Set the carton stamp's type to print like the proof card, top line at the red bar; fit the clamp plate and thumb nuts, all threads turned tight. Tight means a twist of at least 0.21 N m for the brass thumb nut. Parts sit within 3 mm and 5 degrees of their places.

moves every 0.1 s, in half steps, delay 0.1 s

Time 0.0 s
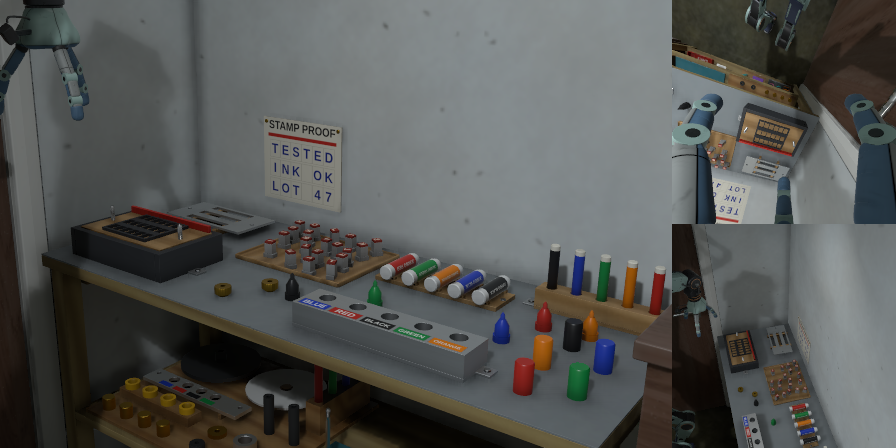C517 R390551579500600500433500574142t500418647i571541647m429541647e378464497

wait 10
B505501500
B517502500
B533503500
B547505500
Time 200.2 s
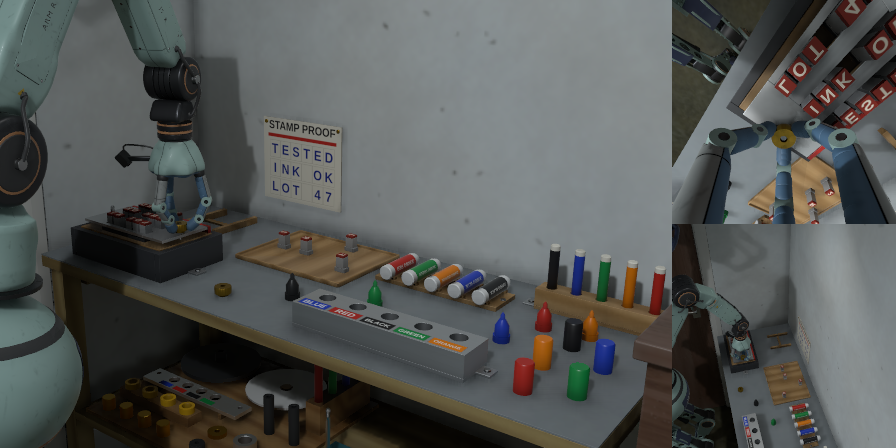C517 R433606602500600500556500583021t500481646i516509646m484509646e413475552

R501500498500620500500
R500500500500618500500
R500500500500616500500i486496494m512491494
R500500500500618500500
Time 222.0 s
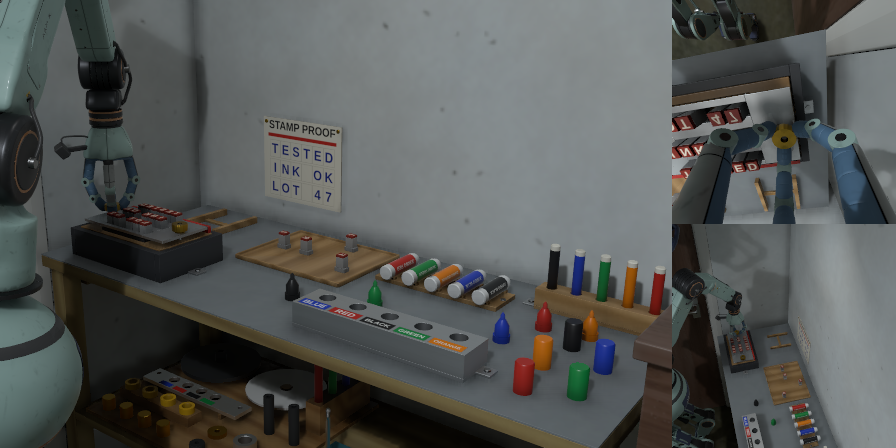C517 R397606630500600500488500599022t500481646i516509646m484510647e400482569

R500500500500564500500t500497500i502501500m497501500
R500500500500516500500t500495500i504503500m496502500
R500500500500460500500
R500500500500416500500t500498500i502502500m497502500
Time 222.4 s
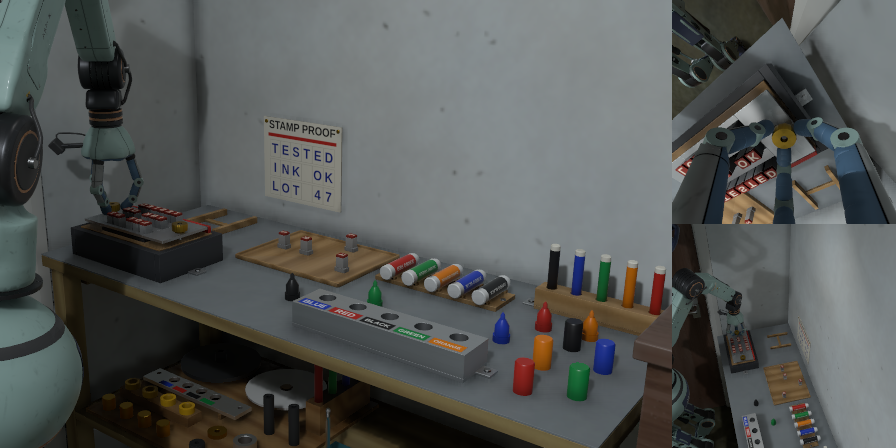C517 R397606630500600500520500598029t500477647i520511646m481511647e400482569

R500500500499396502500t500499500
R500500500499392502500
R500500500500394500500i501500500
R500500500500392500500
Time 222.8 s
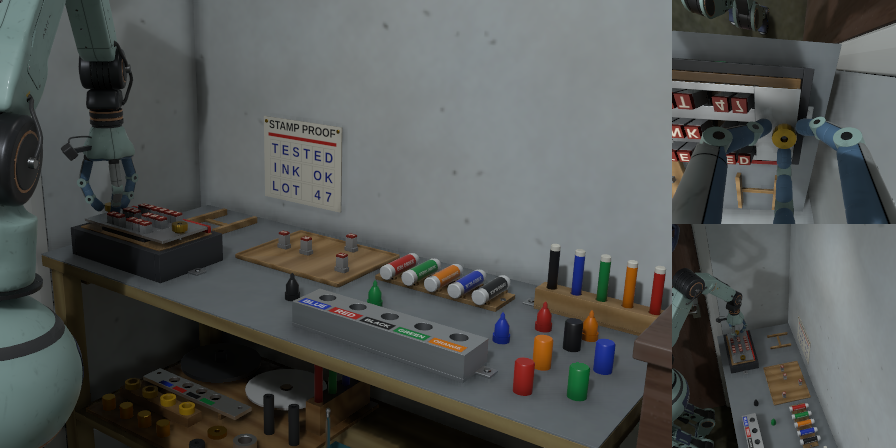C517 R397606630500600500447500585033t500476647i521512646m478513647e400482569

R500500500500392500500
R500500500500394500500
R500500500500392500500
R500500500500392500500
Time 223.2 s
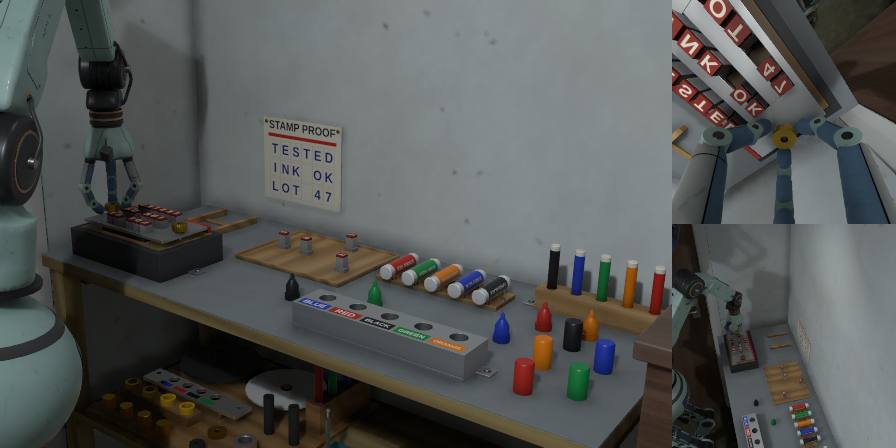C517 R397606630500600500402500520034t500475647i522512646m478513647e400482569

R500500500500394500500
R500500500500394500500
R500500500500392500500
R500500500500392500500t500505500i496498500m505497499
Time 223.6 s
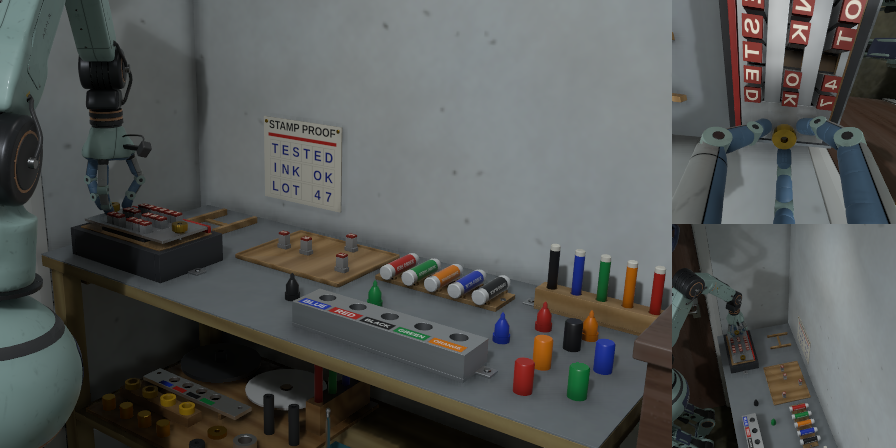C517 R397606630500600500418500443034t500475647i522512646m478513647e400482569

R500500500500392500500
R500500500500396500500t500505500i496498500m505497500
R500500500500436500500t500505500i496498500m504497500
R500500500500484500500t500500499i496498500m500501500
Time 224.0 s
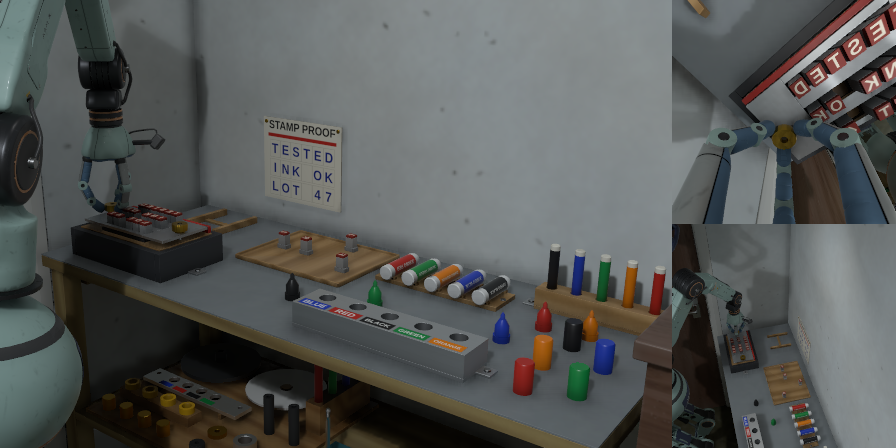C517 R397606630500600500479500402025t500480647i518510646m482510647e400482569

R501500498500540500500t500501499i499500500m502500499
R501500498500584500500t500505498i495497498m507497497
R500500500500604500500t500510497i491495495m512493495
R500500500500608500500t500513495i487493493m515490493
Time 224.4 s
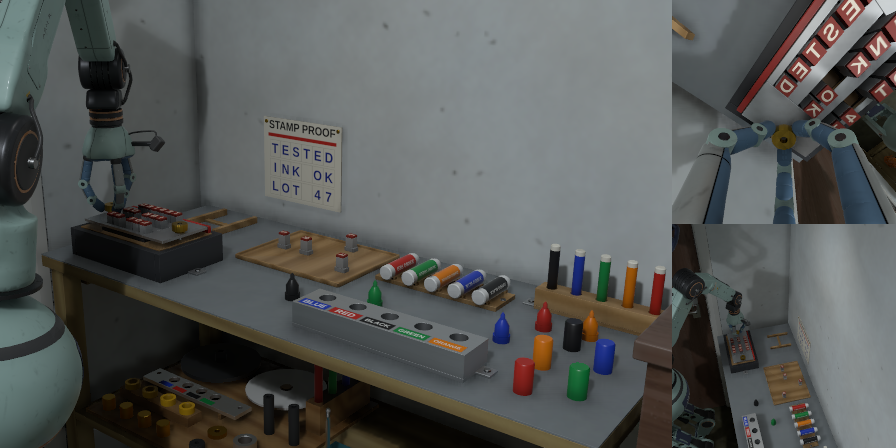C517 R397606630500600500444500417023t500481647i517509647m483511647e400482569

R500500500500608500500i486494493m513489493
R500500500500608500500t500511495
R500500500500608500500i486495493
R500500500500608500500
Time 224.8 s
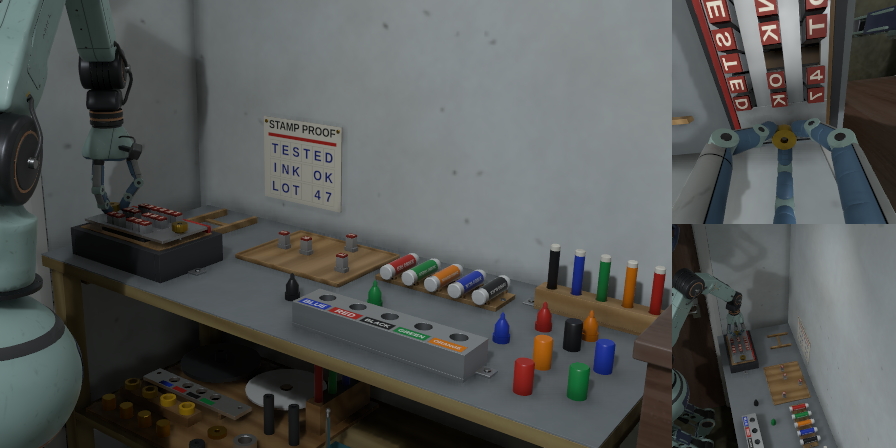C517 R397606630500600500402500483021t500482646i517508646m484511647e400482569

R499500502500610500500
R499500502500608500500m512488492
R500500500500608500500
R500500500500606500500
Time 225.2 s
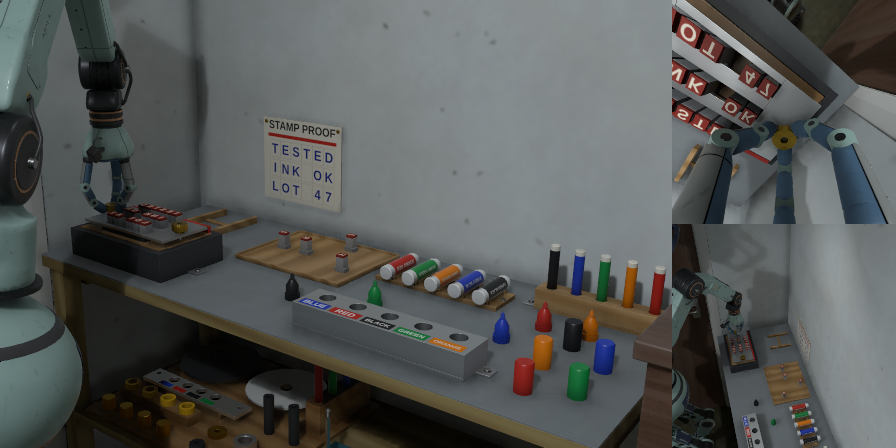C517 R397606630500600500420500560021t500482646i516508646m484510647e400482569

R500500500500606500500
R502500501500610500500t500508496i489496495m510491494
R502500501500608500500t500503498i496499498m504496498
R502500501500602500500t500499500i501500500m499500500
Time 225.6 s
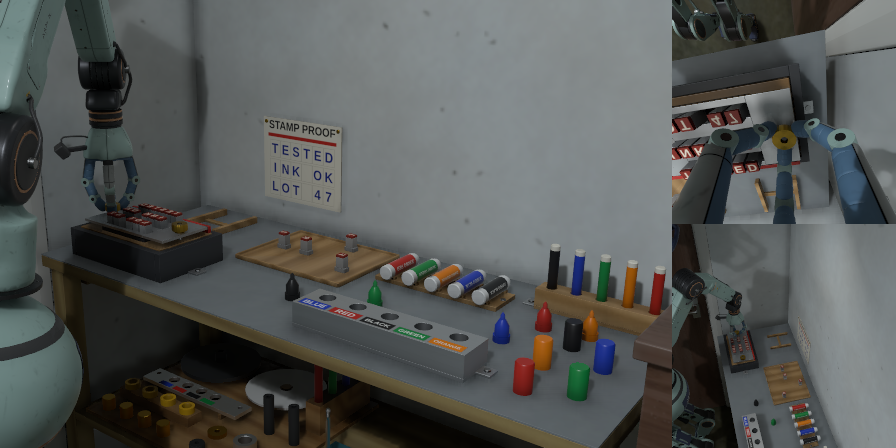C517 R397606630500600500488500599021t500482646i517509646m484510646e400482569

R501500498500564500500t500497500i502502500m497501500
R501500498500514500500t500496500i503503500m495502500
R500500500500458500500t500495500i503504500m495502500
R500500500500416500500i503504500m497501500
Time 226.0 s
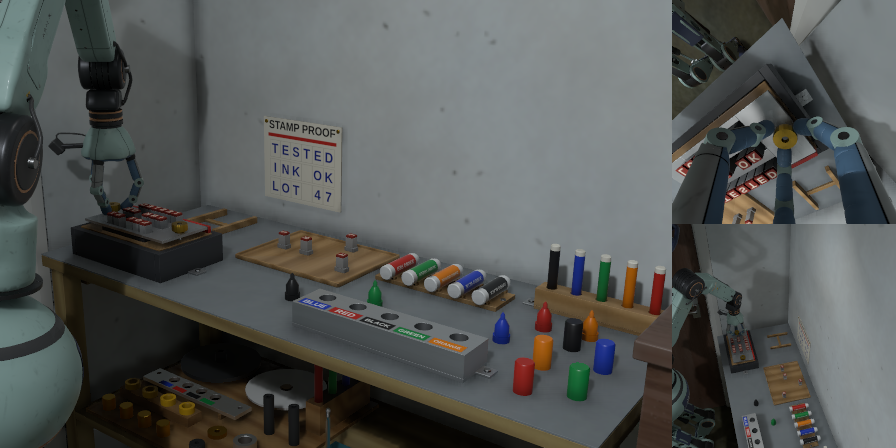C517 R397606630500600500520500598029t500478646i520510646m480512647e400482569

R500500500500398500500i501502500
R500500500500394500500
R500500500500392500500
R500500500500392500500
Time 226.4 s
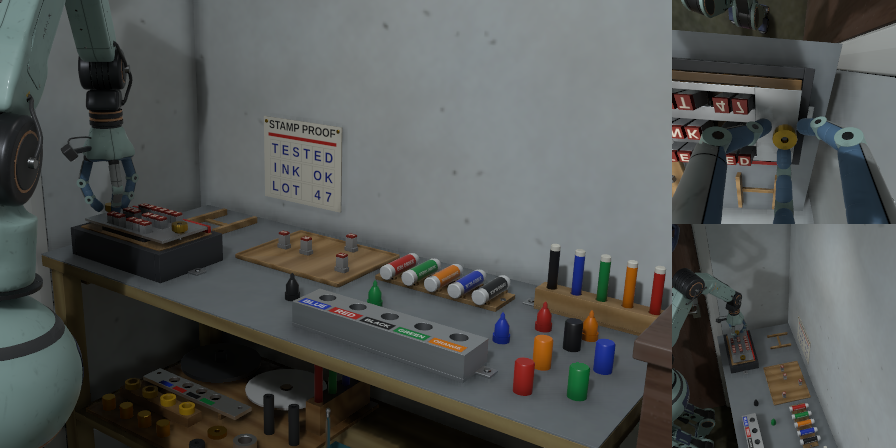C517 R397606630500600500447500585034t500475646i522513646m478512647e400482569

R500500500500392500500
R500500500500392500500
R500500500500394500500
R500500500500392500500
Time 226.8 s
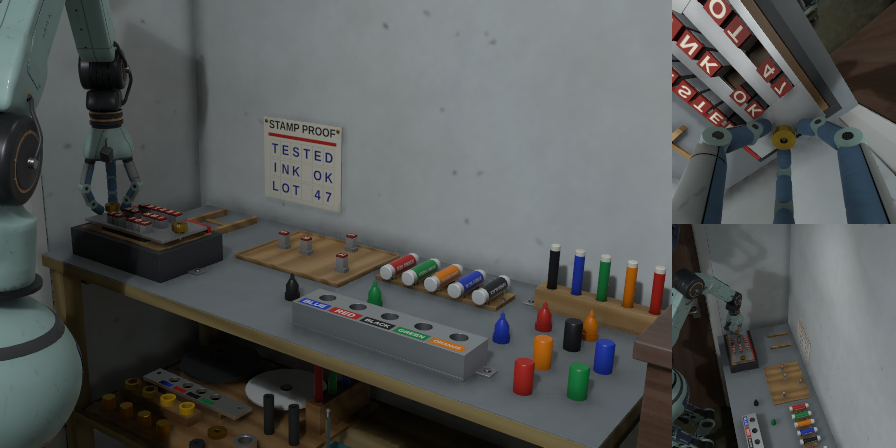C517 R397606630500600500402500520034t500475646i522513646m478512647e400482568

R500500500500394500500
R500500500500394500500
R500500500500394500500
R500500500500392500500t500505500i497498500m504498500
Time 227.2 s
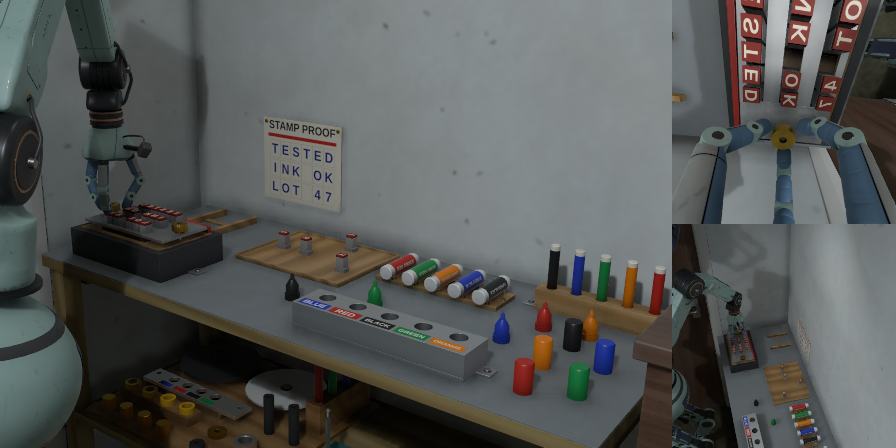C517 R397606630500600500418500443034t500475646i522513646m478512647e400482569

R500500500500392500500i496497500
R500500500500398500500t500505500m504497500
R500500500500434500500t500505500i496497500m505497500
R500500500500474500500t500499500i496498500
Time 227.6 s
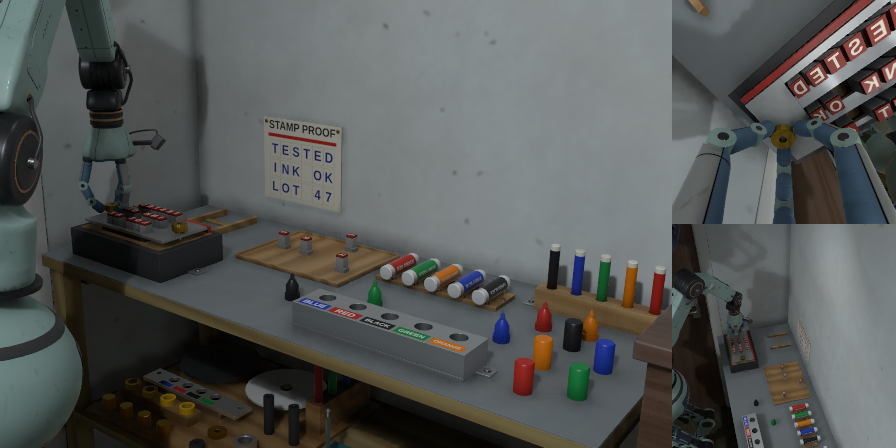C517 R397606630500600500479500402025t500479647i518510646m482510647e400482569

Rt500499500i496498500m501500500
Rt500504499i497498499m504498498
Rt500510496i493496496m509495495
R500502500500504500500t500511496i491495495m511494495
R500500500500512500500
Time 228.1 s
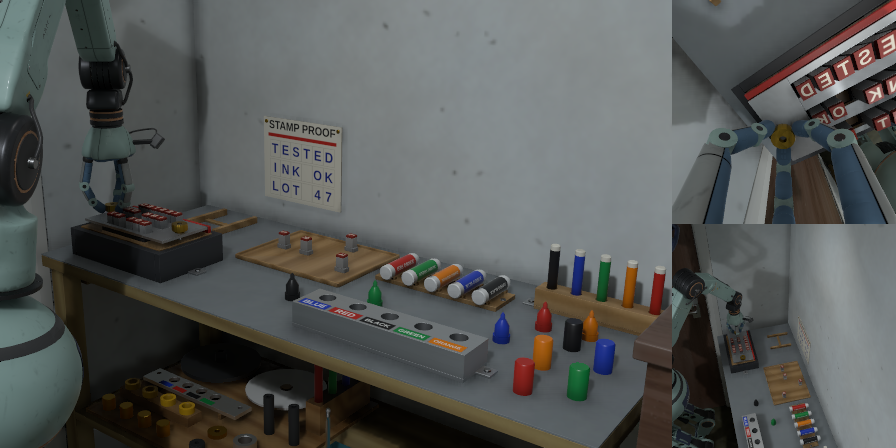C517 R397606630500600500485500401023t500480647i517509647m483509647e400482569

R498500499500546500500m510494495
R498500499500584500500m510493495
R500500500500604500500m509493495
R500500500500606500500t500510496i489495495m510492495
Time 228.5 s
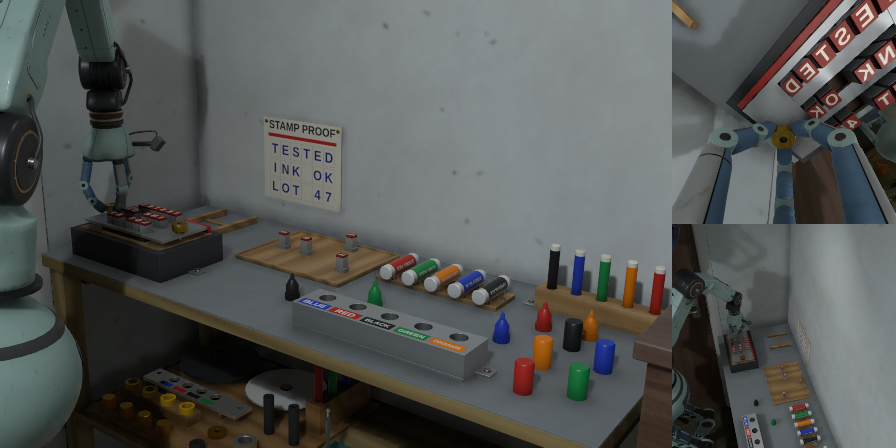C517 R397606630500600500452500412022t500481647i517509646m484510647e400482569

R500500500500610500500t500511496i487494494m512491494
R500500500500608500500t500512495i486494493m513490493
R500500500500608500500
R500500500500606500500m513490492
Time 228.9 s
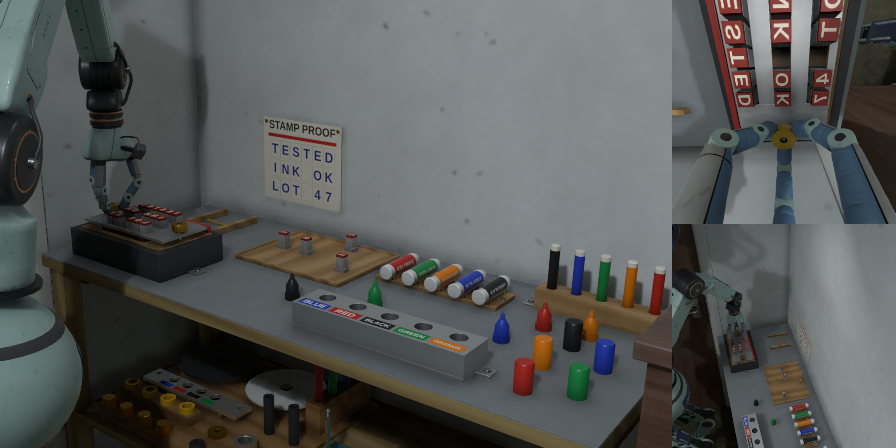C517 R397606630500600500403500474021t500482647i516509646m484510647e400482569

R500500500500608500500
R500500500500610500500
R500500500500606500500
R500500500500608500500
